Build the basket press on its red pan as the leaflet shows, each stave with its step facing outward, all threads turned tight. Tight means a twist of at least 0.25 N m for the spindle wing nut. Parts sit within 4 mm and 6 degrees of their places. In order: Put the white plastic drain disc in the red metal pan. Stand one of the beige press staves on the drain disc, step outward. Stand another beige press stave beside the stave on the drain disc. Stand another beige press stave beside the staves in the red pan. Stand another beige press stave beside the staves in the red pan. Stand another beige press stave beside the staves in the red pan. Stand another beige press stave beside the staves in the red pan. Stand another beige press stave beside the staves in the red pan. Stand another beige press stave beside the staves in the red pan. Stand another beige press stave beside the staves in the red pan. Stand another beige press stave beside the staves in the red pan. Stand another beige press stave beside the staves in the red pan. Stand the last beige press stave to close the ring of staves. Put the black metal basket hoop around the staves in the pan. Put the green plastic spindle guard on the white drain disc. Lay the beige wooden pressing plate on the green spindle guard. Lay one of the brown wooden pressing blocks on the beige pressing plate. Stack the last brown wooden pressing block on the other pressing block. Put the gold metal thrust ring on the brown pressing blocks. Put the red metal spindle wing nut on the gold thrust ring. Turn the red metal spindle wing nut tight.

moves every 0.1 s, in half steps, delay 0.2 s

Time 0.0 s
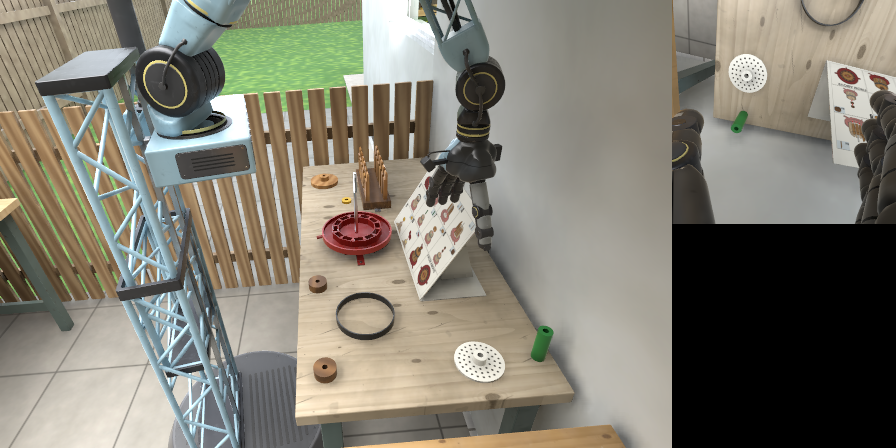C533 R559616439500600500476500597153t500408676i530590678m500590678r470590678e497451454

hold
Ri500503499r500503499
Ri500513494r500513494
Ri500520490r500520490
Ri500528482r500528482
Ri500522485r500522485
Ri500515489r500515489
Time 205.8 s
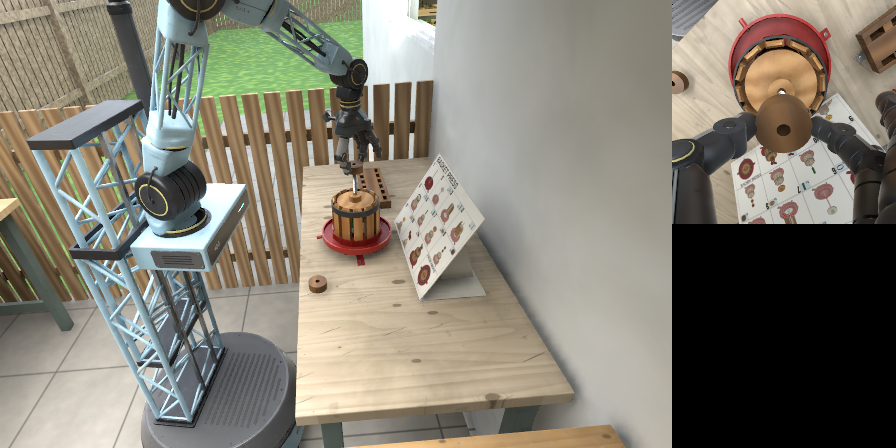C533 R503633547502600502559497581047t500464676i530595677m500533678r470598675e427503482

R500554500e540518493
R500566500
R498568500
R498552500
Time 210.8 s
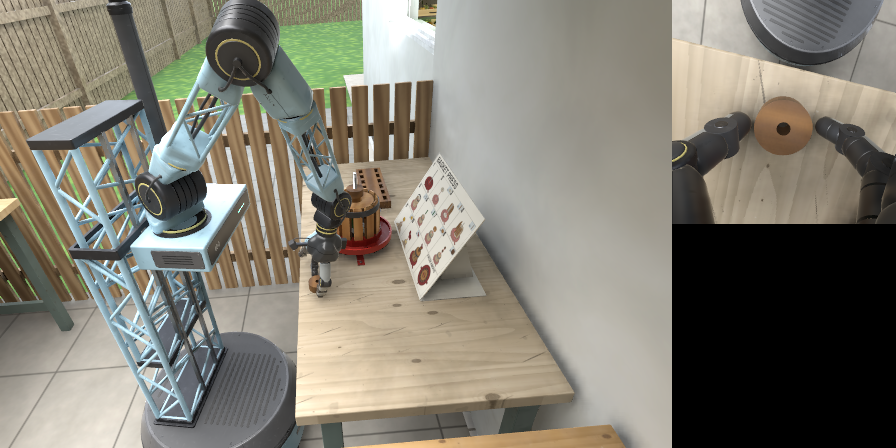C533 R472699487479598498475497597062t500456676i530621660m500541678r470625656e455527450

Rt500505500m500495500
Rt500505500m500495500
Rt500500501m500499500
Rt500504499i500502498m500492498r500498502
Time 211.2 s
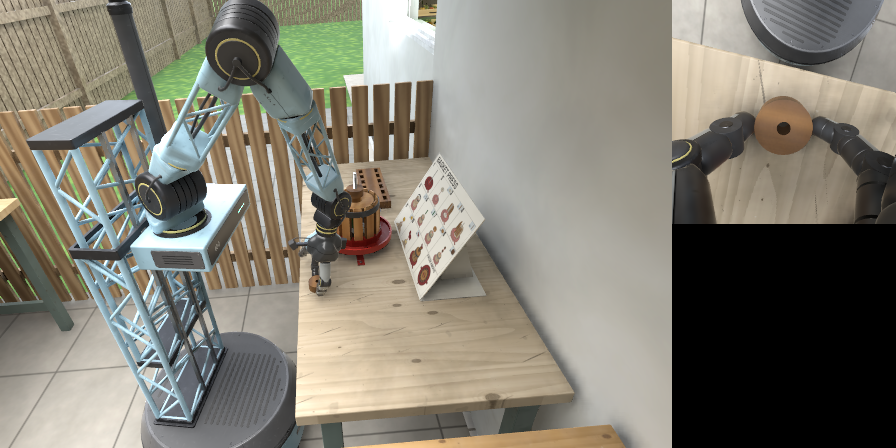C533 R472699487479598497475497597051t500461676i530621660m500536678r470625656e455527450

Rt500510498i500498501m500484496r500493506
Rt500515496i500495504m500477494
Ri500493506m500479494r500493506
R500496502t500516496i500494504m500478494r500492506
R500476502i500496503r500492506
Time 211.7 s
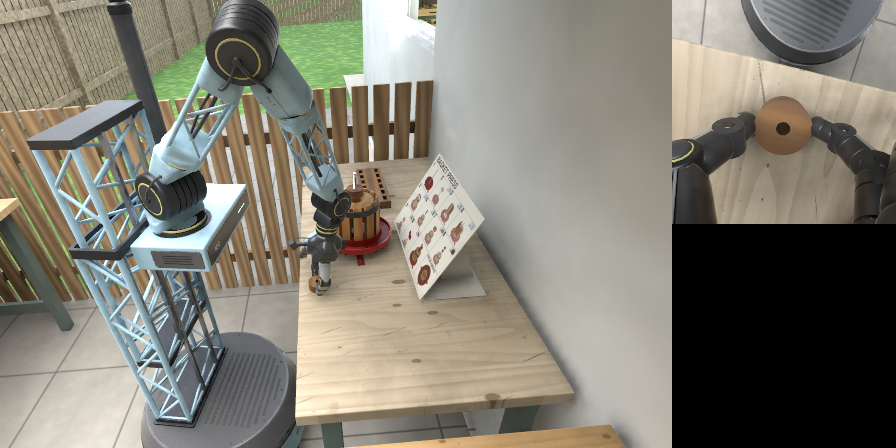C533 R472699487479598497475497597048t500462676i530616664m500533678r470620661e455527450

R502452502i500496502r500492506
R504422506i500494503r500492505
R508400516i500496502r500492505e416446499
R515388528i500494504e414446511
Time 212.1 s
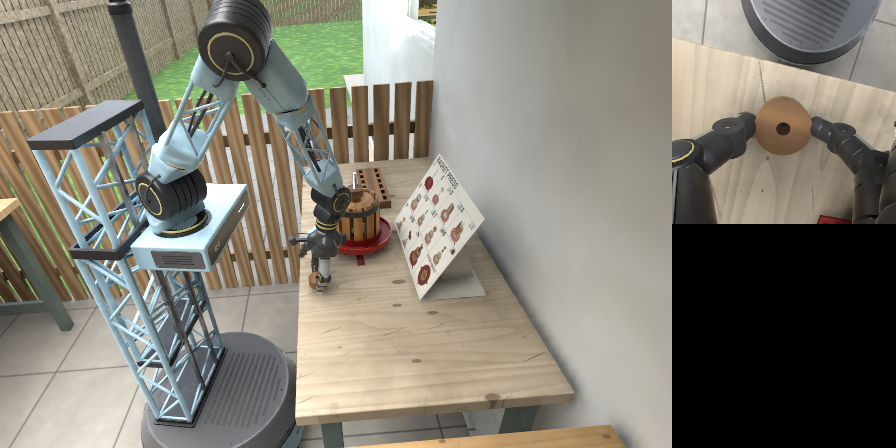C533 R473692487479598497475497597047t500463676i530609670m500533678r470611668e446521451

R521388539i500492504r500493504
R530394555502502502500i500494503
R534402565
R538410573i500497501r500497501
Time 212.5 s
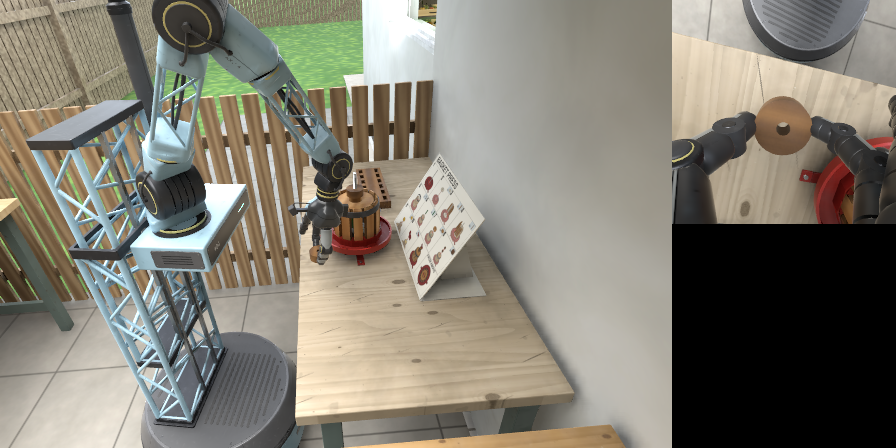C533 R475671493480598497475498597047t500463676i530603673m500533678r470604672e432512454

R540418581
R545424589i500496502r500498501
R547430593r500496501
R549436595
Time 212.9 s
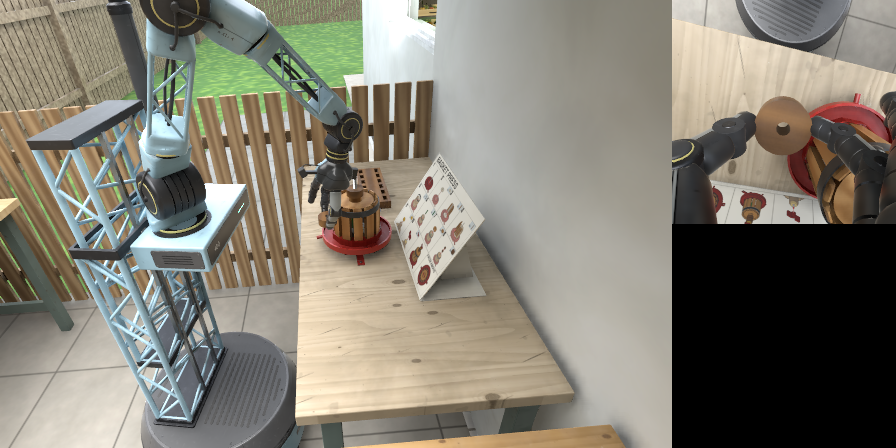C533 R484649510480598498476497597047t500463676i530597675m500533678r470598675e426506464

R549440597
R551446596
R549452595
R540468581e555524520
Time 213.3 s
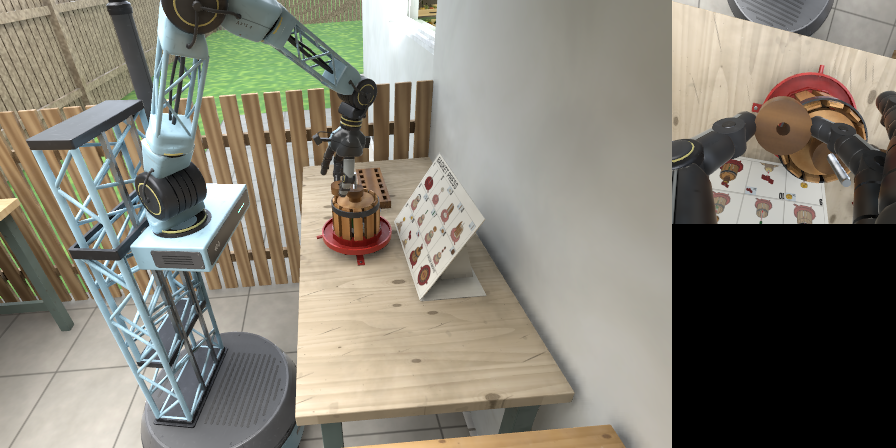C533 R493637528479598498476497597047t500463676i530595676m500533678r470594676e432507469

R530484563e548524515
R519500537
R511510518
R502510506
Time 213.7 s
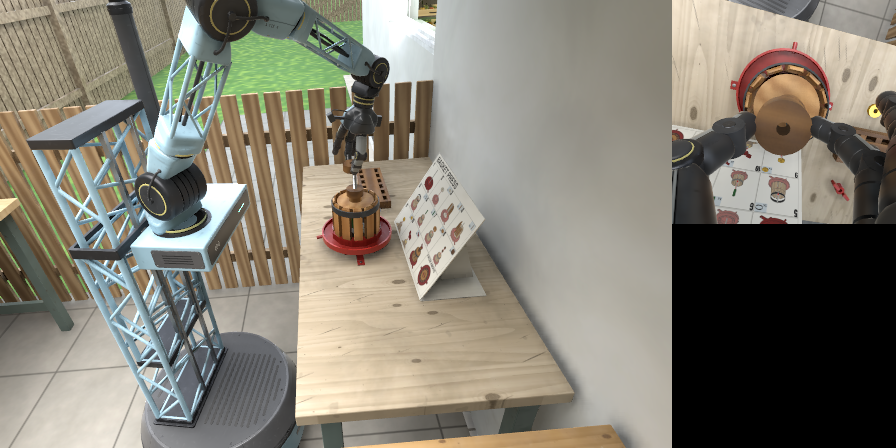C533 R502630545479598498476497597047t500463676i530595677m500533678r470594676e443512473

hold
hold
hold
R500510498
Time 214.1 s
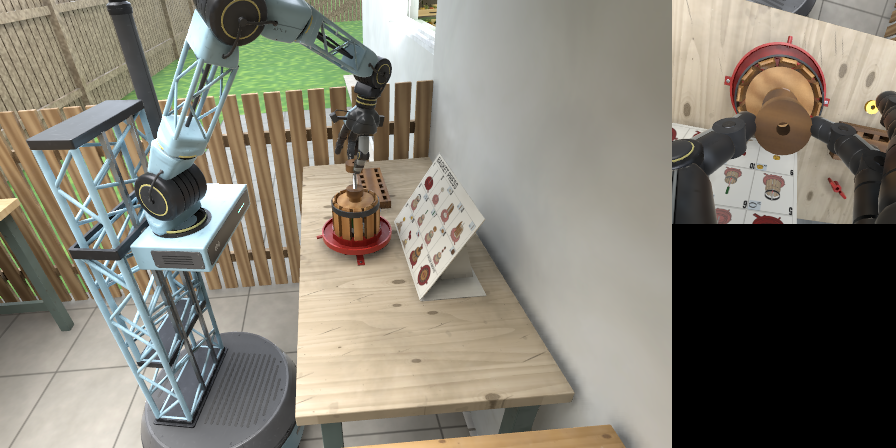C533 R503631548479598498476497597047t500463676i530595677m500533678r470594676e445514474

R498522496
R498530498
R500532500
R500544500
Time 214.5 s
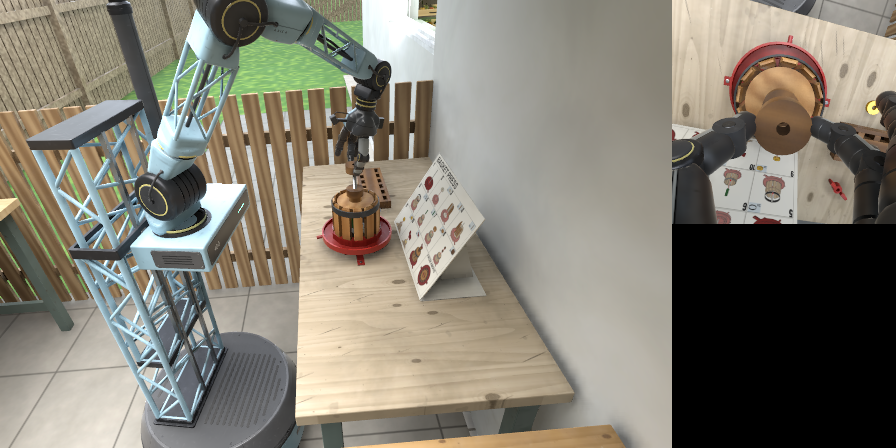C533 R503634547479598498476497597047t500463676i530595677m500533678r470594676e447515474

R500556500
R500552498
R500536500
R498518500500500498500
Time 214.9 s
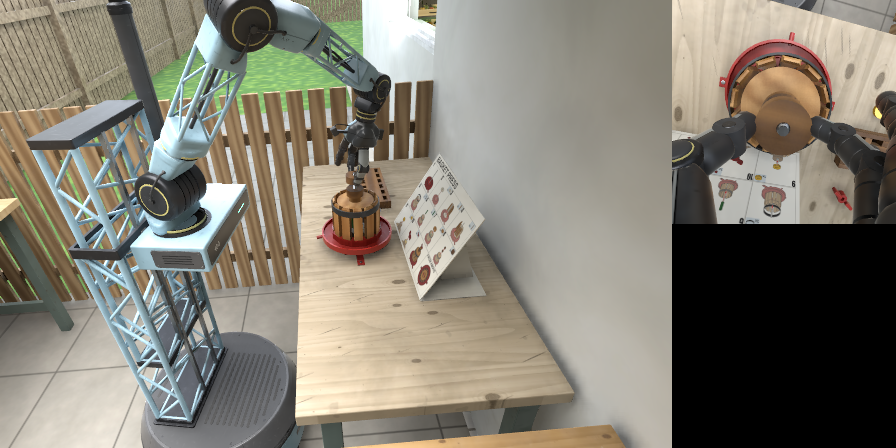C533 R503645547479598498476497597047t500463676i530595677m500533678r470594676e453518474

hold
hold
Rm500480495
Rt500506501i500505497m500489499r500505498
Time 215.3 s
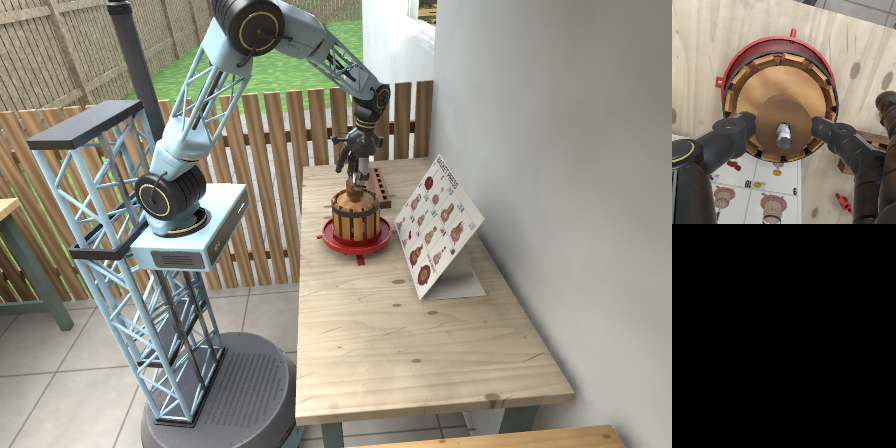C533 R503648547479598498476497597047t500463675i530595677m500533678r470594676e454519475

Rt500484507i500515492m500514506r500513494
Rt500459505i500523486m500541505r500522487
Rt500448499i500523485m500549501r500520487
Rt500457495i500516489m500540496r500516489
Rt500477495i500509492m500524494r500510492
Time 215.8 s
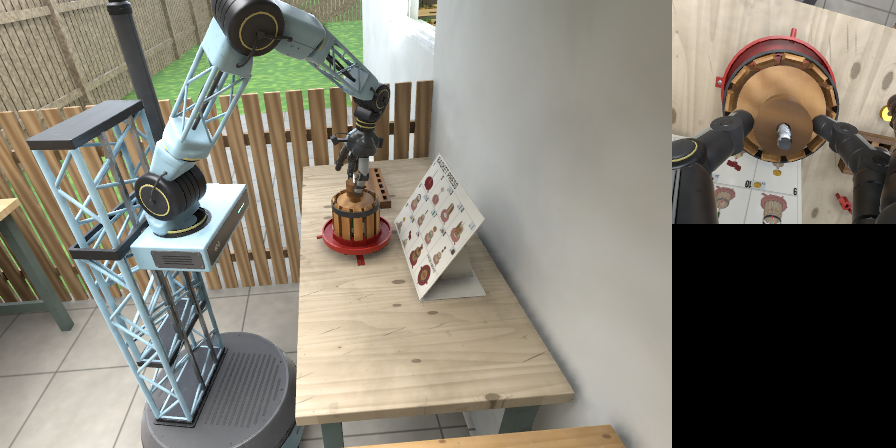C533 R503648547479598498476497597072t500451681i530608670m500546683r470606671e454519475

Rt500490496r500507494
Rt500494497i500503497
R500498500t500498498i500504497m500500499
R500488500t500503499m500495500
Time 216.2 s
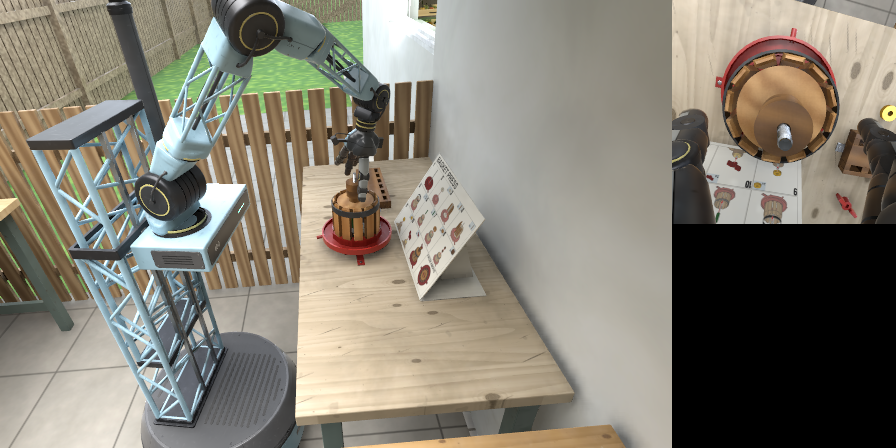C533 R503648547479598498476497597153t500411678i530621660m500588679r470622659e454519474

R500476500t500507500m500491500
R500462500500500498500t500510500m500490500
R500450502t500510500m500490500
R498436508500500498500t500510500m500490500
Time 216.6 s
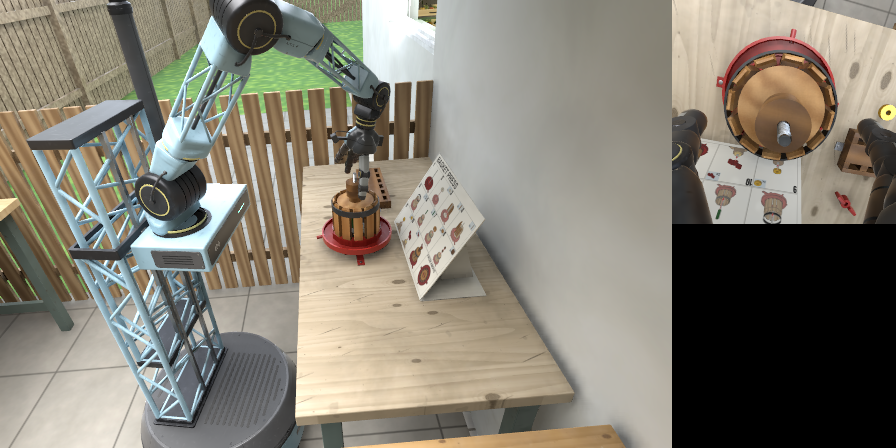C533 R503646547480598498476497597148t500413676i530624658m500584678r470624657e452518474

R498428512500500496500t500508500m500489500
R497426520500500496500t500506500m500489500
R495432530t500506500m500489500
R493454548502500498500t500507499m500489499e492494516
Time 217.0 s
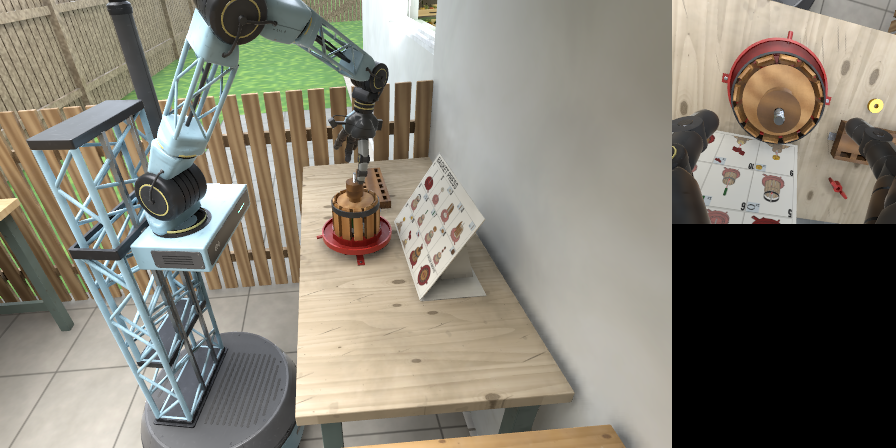C533 R503631549483598498476497597121t500425677i530625657m500569678r470624657e442511476

R492478564502500496500t500508499m500489499e511504522
R492506570t500508499m500489500
R490530568500500498500t500508500m500489501
R492544562500500496500t500509500m500488495
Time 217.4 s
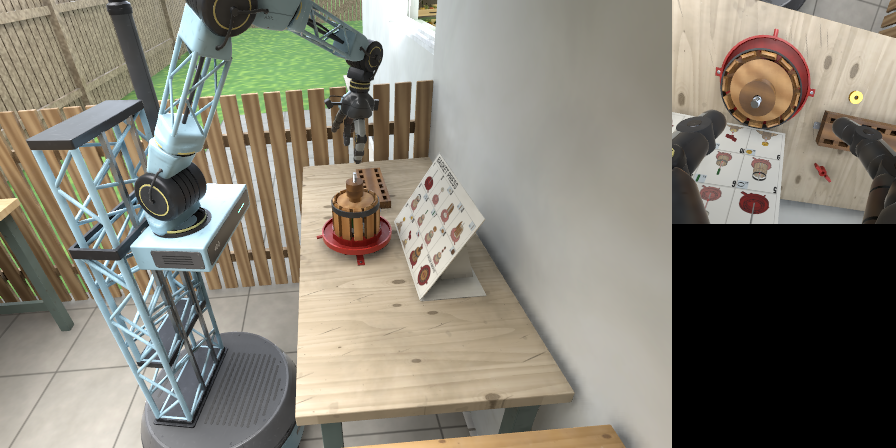C533 R502622559485599499476497597103t500431676i530625657m500558678r470624657e441510479

R490548558502500496500t500509500m500488490
R490552556502500496500t500510500m500490488
R492556554502500496500t500510500m500496493
R494556554502500494500t500509499m500497494
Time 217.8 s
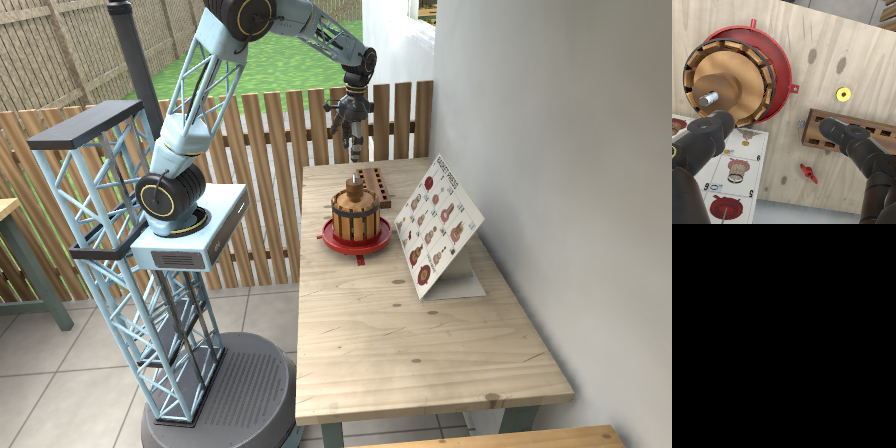C533 R499632574487599499476498597076t500441676i530625657m500541671r470624657e451516489

R494554552t500510494
R492554552502500496500t500511489
R492556550504500496500t500509489
R492558550504500494500
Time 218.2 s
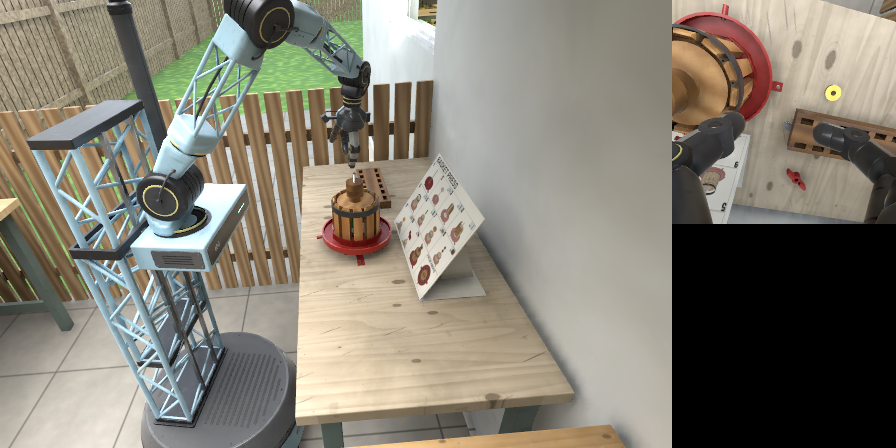C533 R498643584489599499476499597062t500451675i530625657m500537664r470624657e457520495

R492556550t500503494
R494558550502498496500t500501500m500498499r500500501
R493560548502498494500t500501503i500496503m500493498r500497503e527534543
R491562544502500494500t500499500i500500499m500501500r500500501
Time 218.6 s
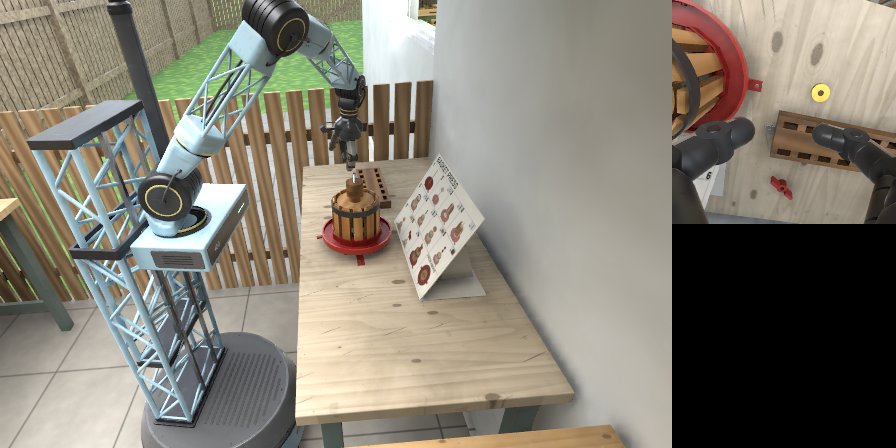C533 R497655595492600500476498597052t500461663i530625657m500536663r470624657e463526505

R491562542i500501499
R493562542502500496500t500500497m500504501
R493564540502500494500
R495564534
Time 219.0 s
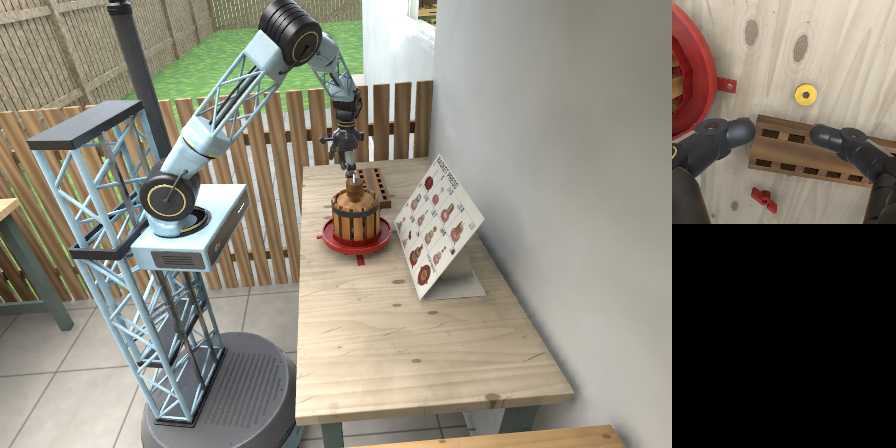C533 R495669605495600500476498597050t500462663i530623658m500535663r470624657e469534515

R495562528502500496500
R497556518502500496500t500499500
R496544512
R498532506502498496500
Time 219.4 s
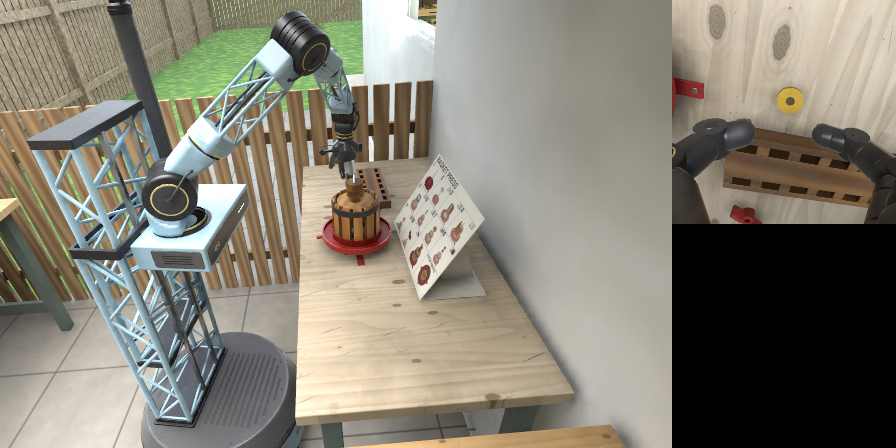C533 R494683613497600501476499597051t500462661i530625657m500536663r470625657e473542525

R500526504
R498518502
R500512500
hold
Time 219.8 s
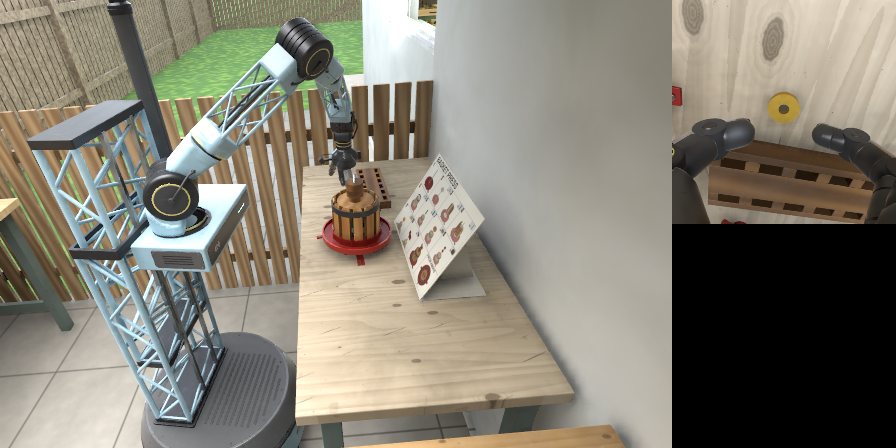C533 R494691615499600501475499597052t500461661i530625657m500536663r470625657e474545530

hold
hold
hold
R500510500t500502497m500499498
R500524500t500505497m500495497
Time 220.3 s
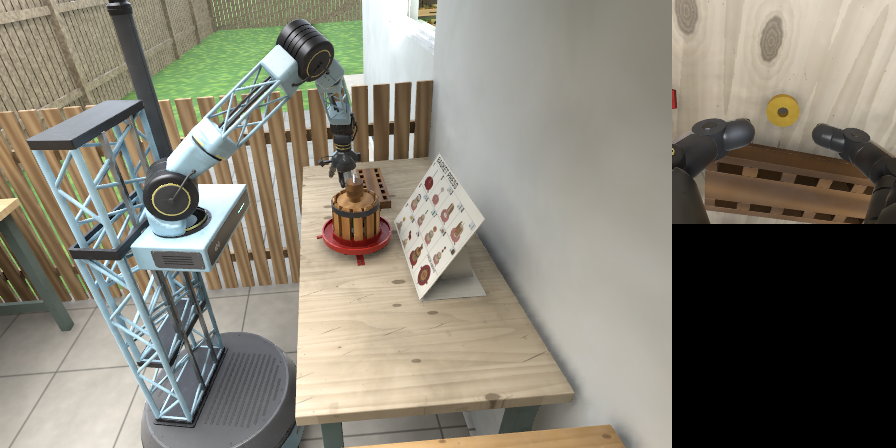C533 R494692615499600502475498597052t500461661i530625657m500536663r470625657e474546531

R502540500t500505497
R502546502m500496499e516530516
R502538502m500496499e514526512
R502524500t500501500m500495500e506514508
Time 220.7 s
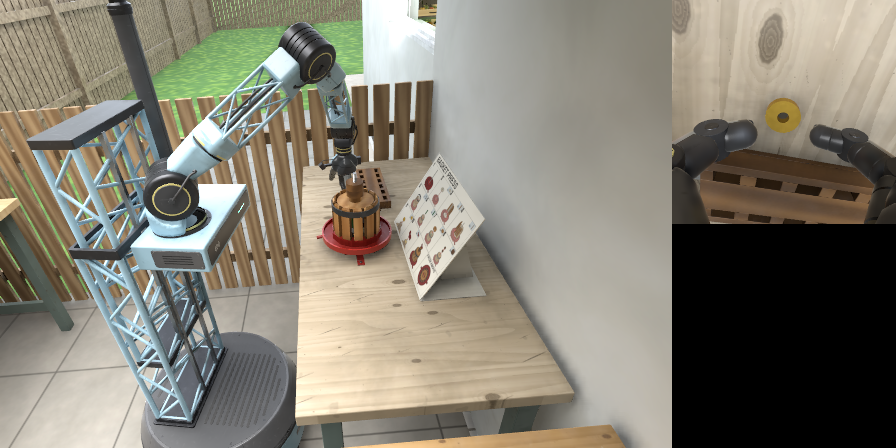C533 R494697615499600501475499597045t500465659i530625657m500533661r470625657e476549533

R500510498t500501500m500495500e502506504
Rt500505500m500495500e500500502
Rt500506500m500495500
Rm500495500
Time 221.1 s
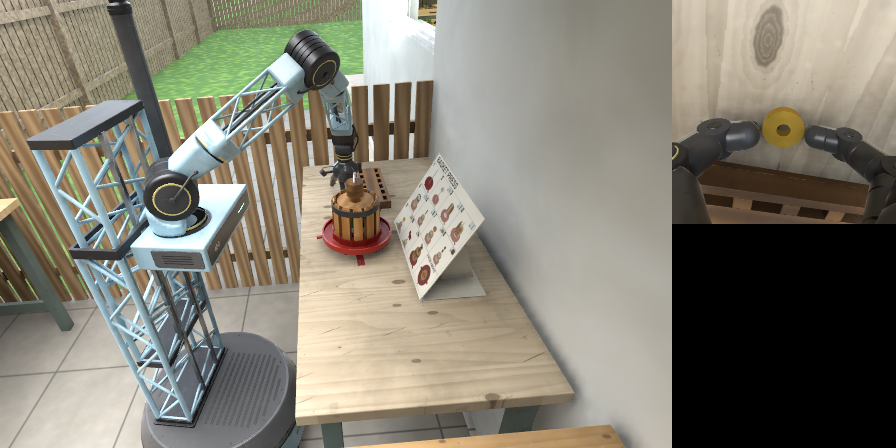C533 R495703616499600501475499597038t500466658i530625657m500528660r470625657e478553534

R500500500t500504500m500495500
Rt500500499m500498499
Rt500503498i500495504m500493496r500496503
Rt500505497i500493506m500489494r500493506
Rt500506497i500493506m500488494r500493506
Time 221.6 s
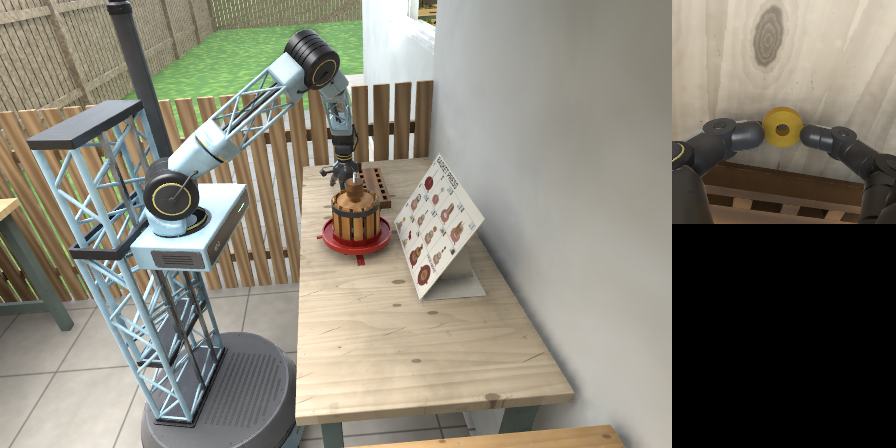C533 R495703616499600502475498597031t500470658i530625657m500524661r470625657e478552534

Rt500508497i500492506m500487494r500492506
Ri500492506r500492506
R500494500i500492506r500492506
R500484498i500492505r500492505
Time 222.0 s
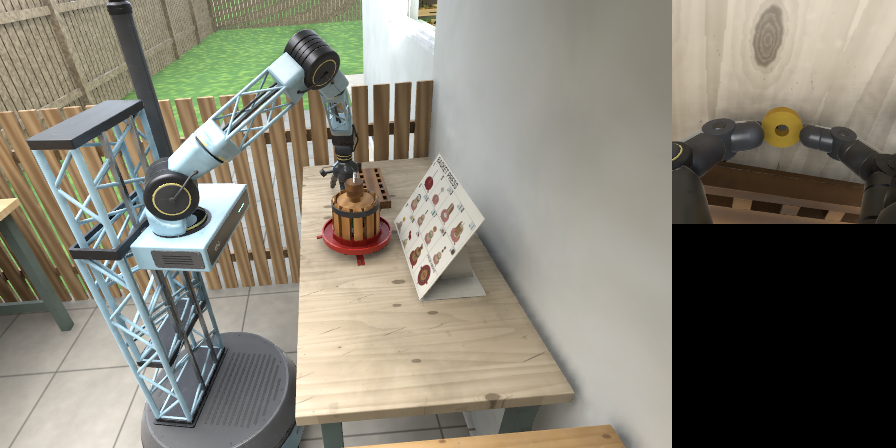C533 R495703616499600501475498597031t500470658i530616664m500524660r470616664e478552535

R500464490i500492505r500492505
R503444476i500492505r500492505
R507420454i500492505r500492505
R508402434i500492504
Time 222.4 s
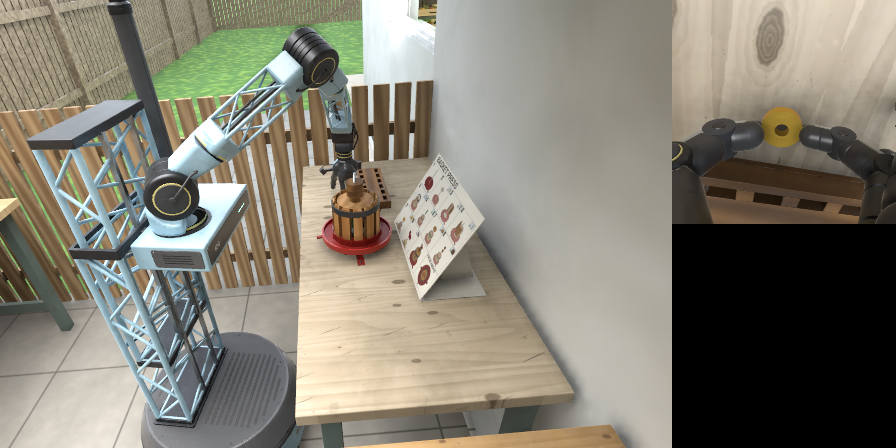C533 R495699615500600502475498597031t500470658i530607670m500524660r470607670e476550533

R510394420e465426407
R511394414e459430403
R511398412i500496501e451432407
R511398410e445434412
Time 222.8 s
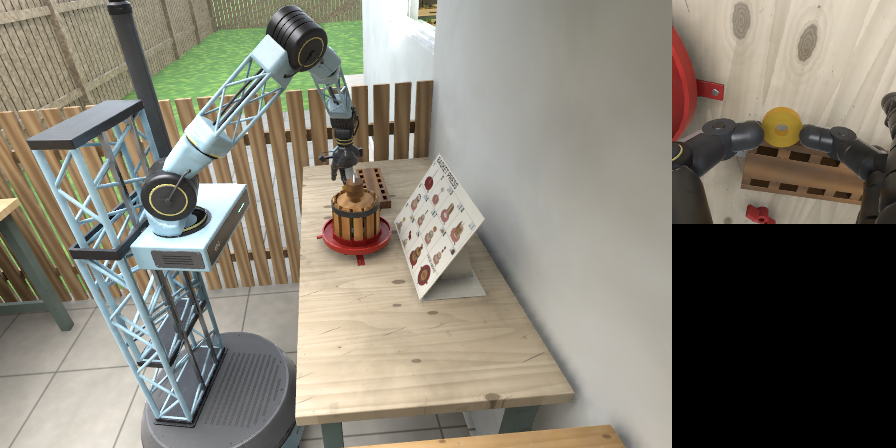C533 R496680602500600502475498597031t500470658i530598675m500524660r470600675e470535517

R511398410e437438414
R513398410498502502500e432444420
R511402412e428448428
R511408414
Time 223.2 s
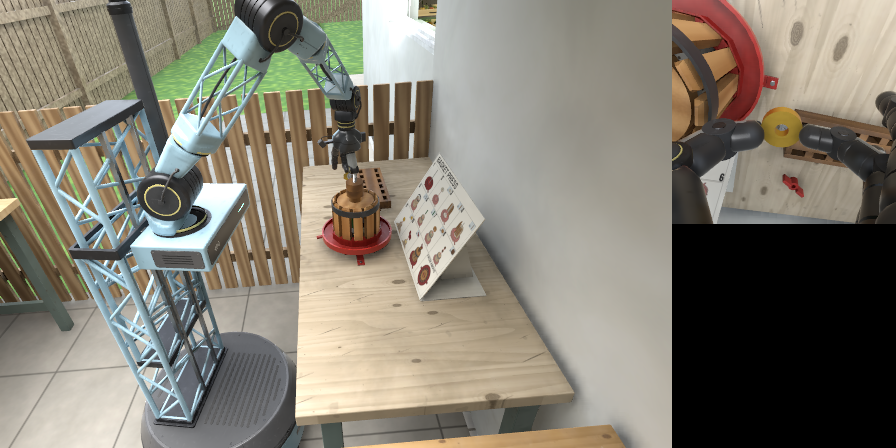C533 R498658583500600502475498597031t500470658i530594676m500524660r470599675e457520498

R511418414
R511424414
R511442416
R510476424
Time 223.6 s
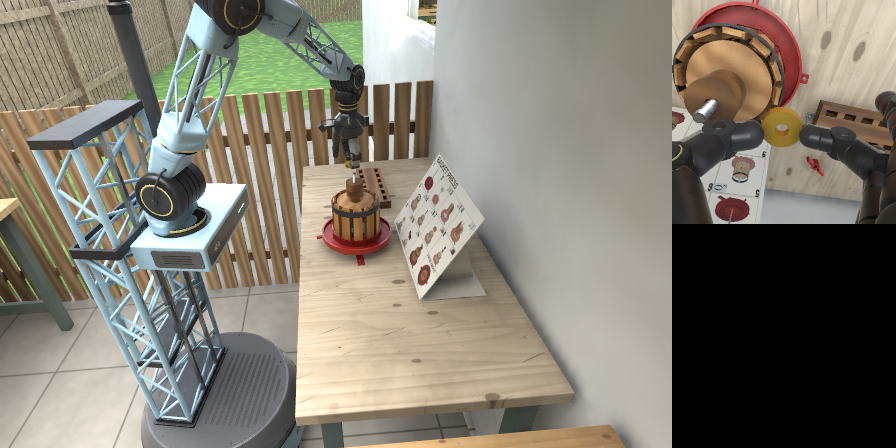C533 R501637562500600502476498597031t500470658i530594676m500524660r470599675e437508482

R508506444
R505520470
R502518490
R500510500
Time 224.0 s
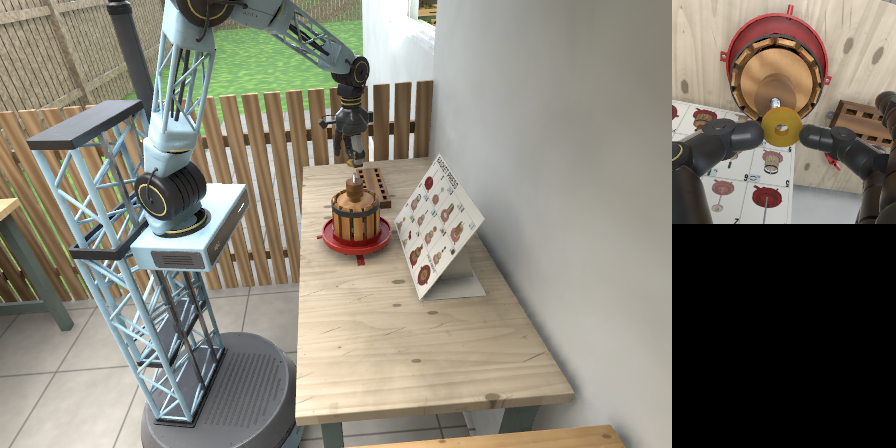C533 R503632549500600502476498597031t500470658i530594676m500524660r470599675e431505478

hold
hold
R500508498
R500518500498500498500
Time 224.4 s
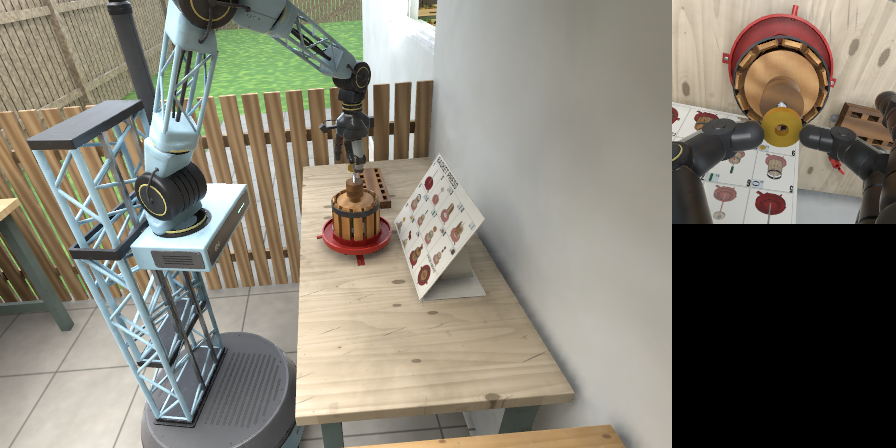C533 R503635548499600501476499597031t500470658i530594676m500524660r470599675e432506477

R500524500
R498524502
R498526500
R500530498
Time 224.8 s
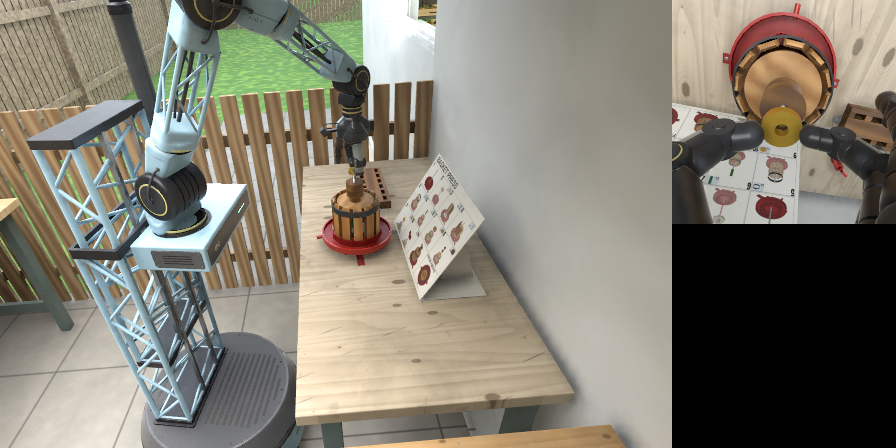C533 R503638548500600500476500597031t500470658i530594676m500524660r470599675e434507478

R500530500
R500524500
R500512500
hold
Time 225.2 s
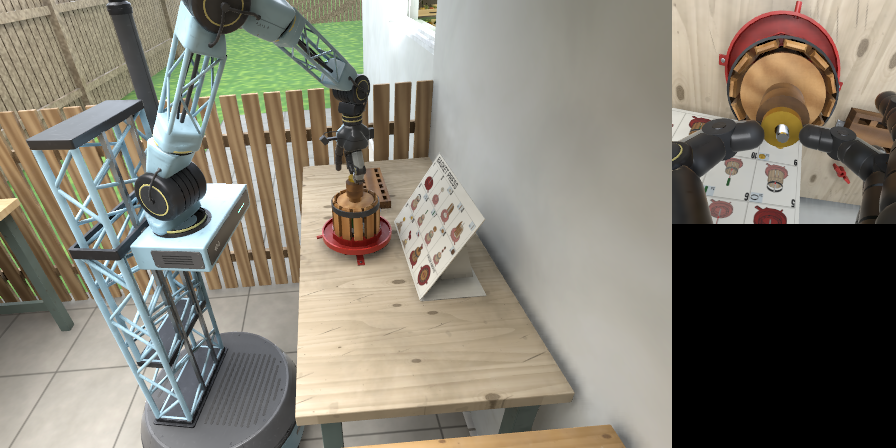C533 R503645548500600500476500597031t500470658i530594676m500524660r470599675e438509478

hold
R500504500t500504498m500494498
R498506500t500500501m500499500
Rt500499500m500501500
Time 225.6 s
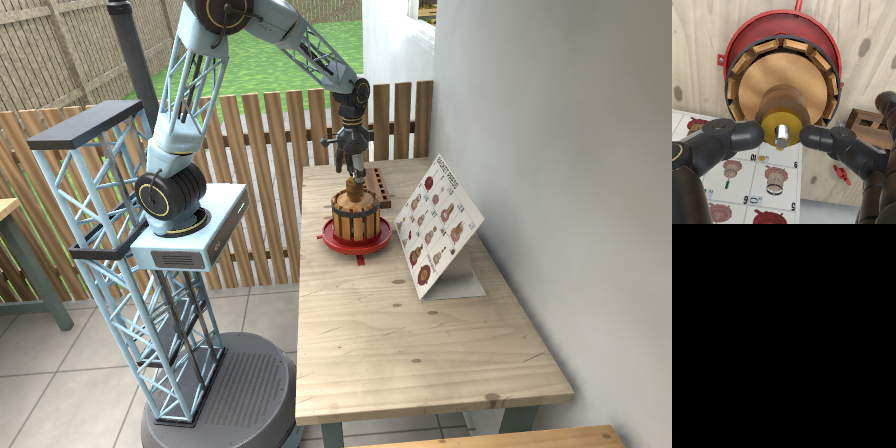C533 R503646548500600500476500597031t500470658i530594676m500524660r470599675e439509478

R500504498
R500502498t500498500m500502500
R500496500i500502499m500502500r500502499
R500474500t500494500i500506498m500507500r500505497e488494492
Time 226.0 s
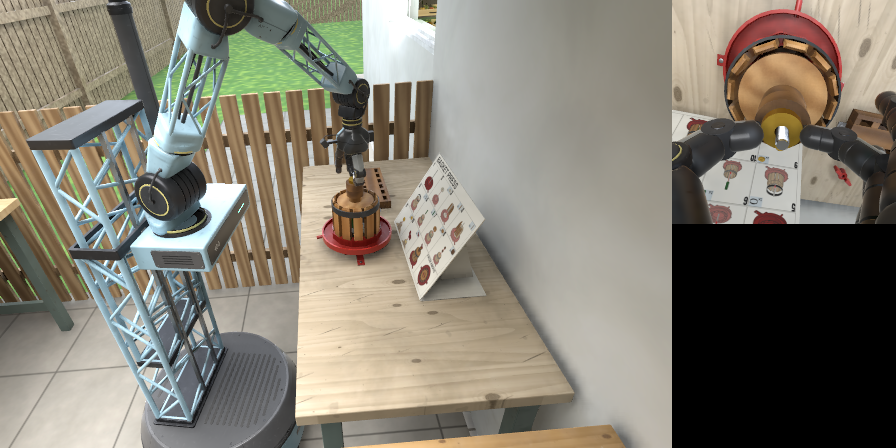C533 R503646547500600500476500597033t500469658i530594676m500525660r470599675e439509478

R502450504500504500500t500493501i500518491m500510500r500514492
R519430519500518500500t500491506i500520489m500511505r500514491
R539430541500532500500t500495505i500518488r500514491
R552468556500544502500t500498502i500514489r500510492
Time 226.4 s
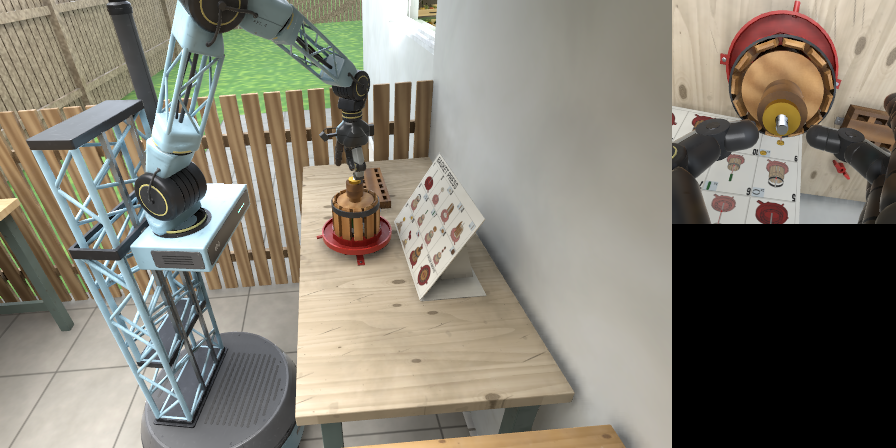C533 R503639548500600501479500598045t500464659i530605671m500532660r470607670e436508478

R554510558500552502500t500501499i500510492r500509492
R556534560500556500500r500505496
R556546562500560498500r500508493
R558556564500566498500t500499500i500501499
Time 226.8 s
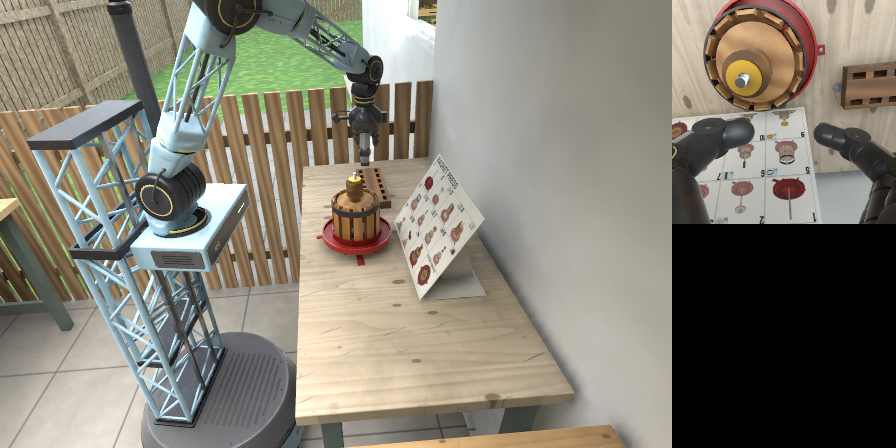C533 R514635560499600501513500599054t500461662i530622659m500538665r470617664e442510484

R562568568502570498500
R562574570502574498500t500499501i500501499r500505496e566556570
R562576570502576498500e562560574
R564578570500576496500r500503497e554564580
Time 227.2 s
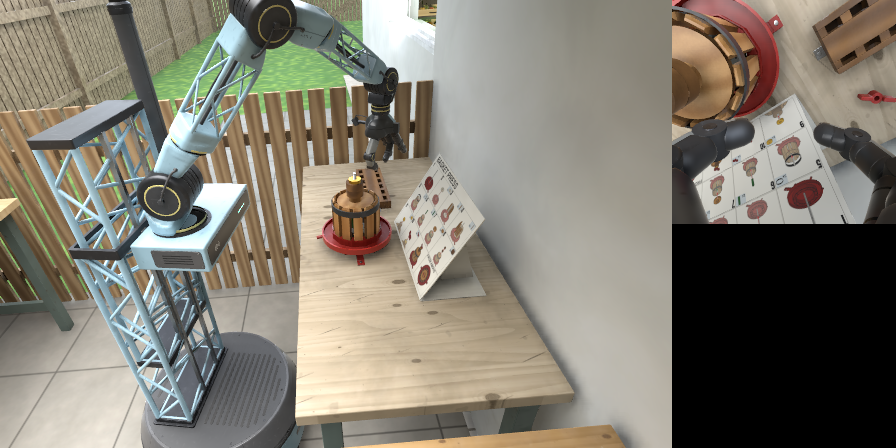C533 R527647574500600501559500581054t500461662i530624657m500538665r470621660e457520498

R564578570500576496500
R562578570500578496500
R564576570502578496500
R564576570502576496500
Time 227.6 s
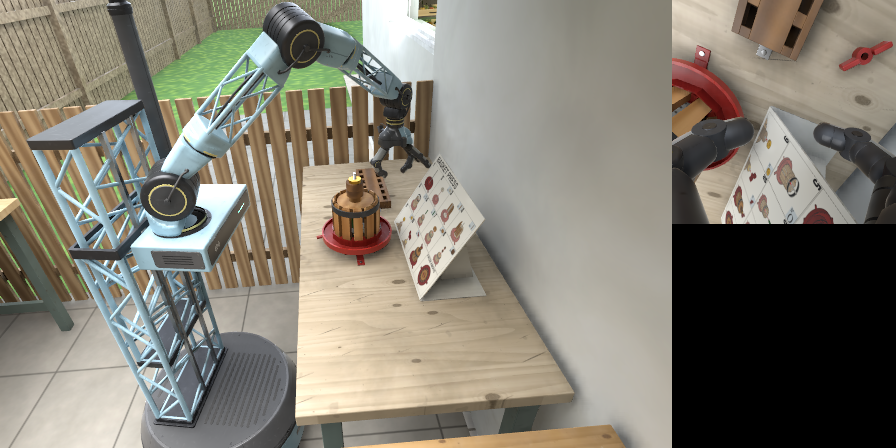C533 R541663589500600500594500535055t500460663i530625657m500538665r470625657e470535515

R564576570500576496500
R562576568500574496500
R554566558500562496500
R541552545500550496500
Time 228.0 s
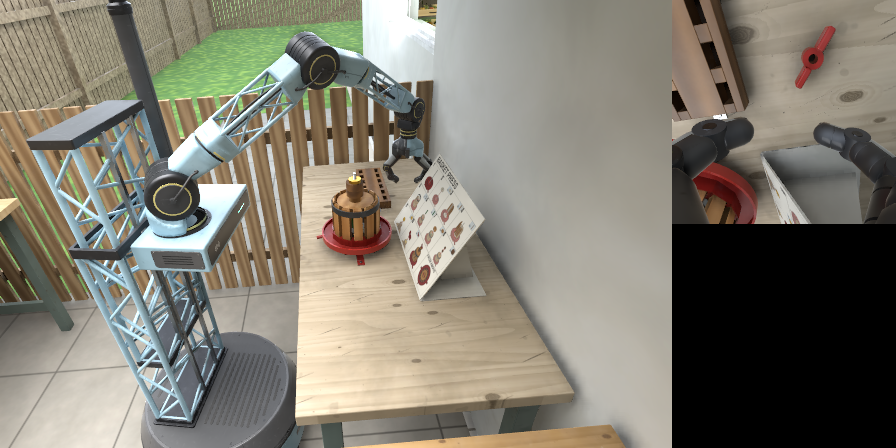C533 R554679604500600499598500478055t500460663i530625657m500538665r470625657e478553534

R529534529502534496500
R517520520502520496500
R508508508500510496500
hold
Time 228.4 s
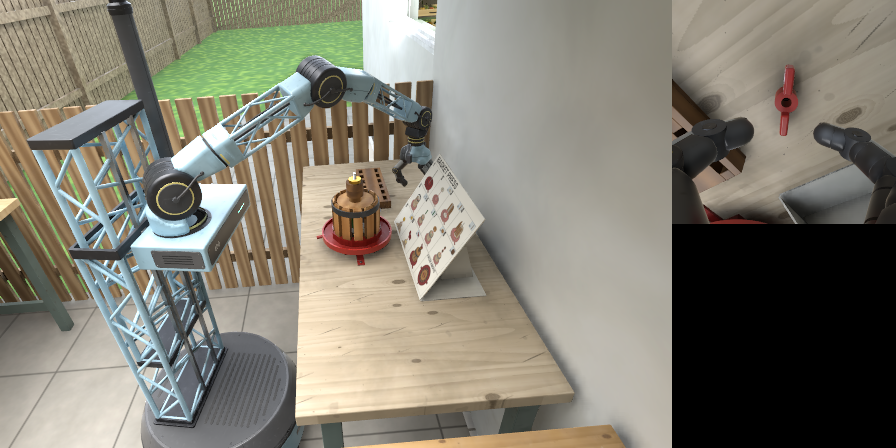C533 R563690613501600499584499446055t500460663i530625657m500538665r470625657e482571547

hold
hold
hold
hold
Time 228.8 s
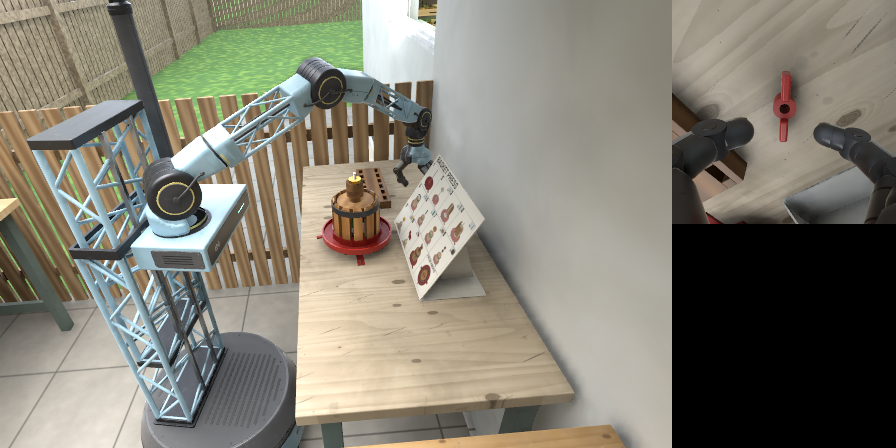C533 R563690613502600498584497445055t500460663i530625657m500538665r470625657e481571548

R502514500t500503495m500497495
R502530500t500505495m500495495
R502550500m500495496e516532498
R504558500502500500500m500495499e518538499
R504550498m500495500
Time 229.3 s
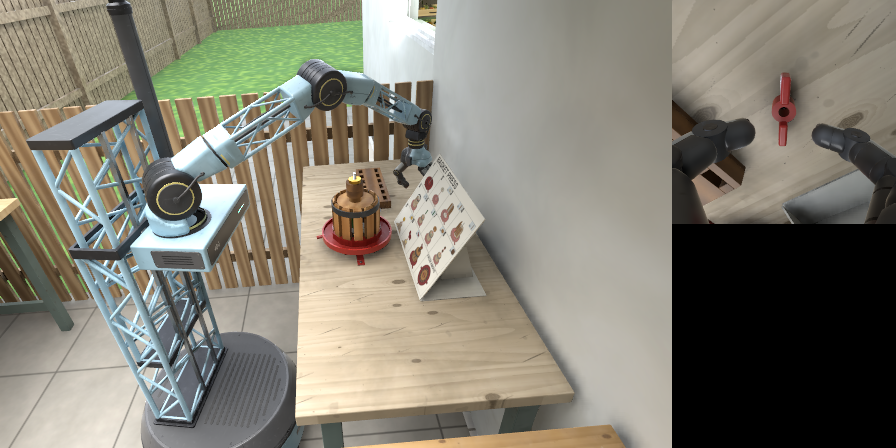C533 R563694614502600498584497445048t500463659i530625657m500534660r470625657e483575548

R500532502t500501500m500495500
Rt500502501m500495500
R500502500m500495500
Rt500505501m500495500
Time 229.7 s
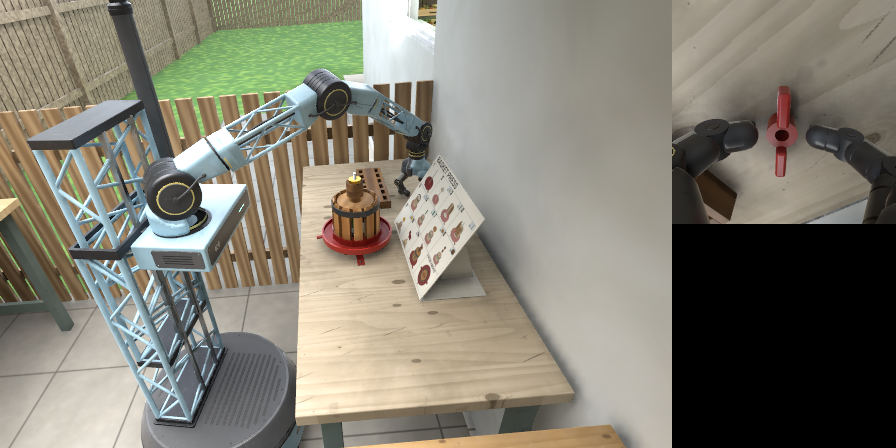C533 R564703613502600499584498445041t500465657i530625657m500529660r470625657e485579549

Rt500506500m500495500
Rm500495500
Rt500505500m500495500
Rt500504500m500500499
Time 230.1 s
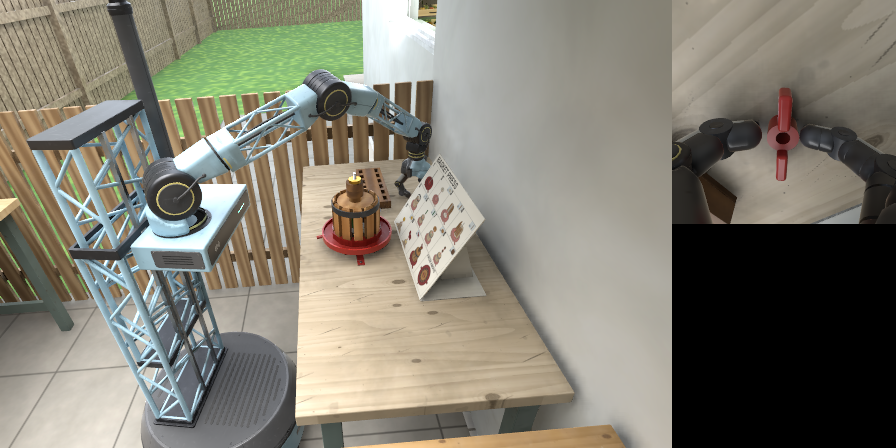C533 R564704614502600499584498445032t500469658i530625657m500524660r470625657e485579549

Rt500504500m500501500
Rt500501499i500499501m500496498r500499501
Rt500503498i500494505m500489496r500494505
Rt500506496i500493506m500484493r500493506
Rt500507496i500492506r500493506
